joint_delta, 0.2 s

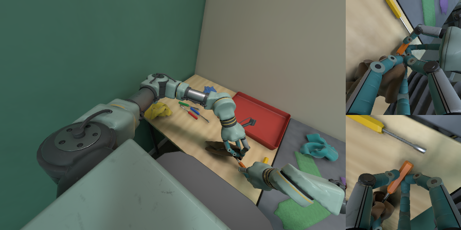R joints 84 39 -114 135 -158 83 95, 396 -123 39, 31 15 -94, -93 23 -27, 10, tips 0 -16 145, 5 10 143, -7 9 143. L joints 72 29 -87 107 -103 60 -46, 421 -52 102, -12 -66 -75, -14 -73 67, 2, tips 0 9 148, 8 -5 148, -7 -5 148. Torso joints 369. Base. Camera 85 49 598, 49 41 -77, 64 -77 0

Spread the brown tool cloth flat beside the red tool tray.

R500499500500500501500490t500514492i490487490m511489491 L503495501501498501507526t500476485i471517476m530519475 B500500500
